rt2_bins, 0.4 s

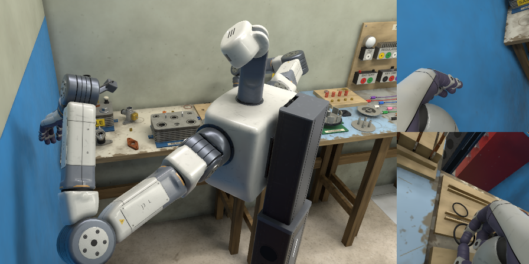R 353 -549 32, 0 0 -100, -50 86 0, 0, tips 18 41 105, 19 55 108, 7 43 68, -10 41 60, -21 40 55. L 366 389 339, 0 0 -100, -100 4 0, 96, tips 15 12 123, 21 -106 124, 4 -106 125, -13 -107 122, -28 -104 102. Base. Camera -361 863 879, 48 -71 -52, -82 -58 3

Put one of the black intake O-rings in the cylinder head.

0 141 146 148 128 128 118 254 128 128 128 128 128 128 128 128 128 128 128 128 128 128 128 128 128 128 128 128 128 0 128 128 128 128 128 128 128 128 128 128 128 128 128 128 128 128 128 128
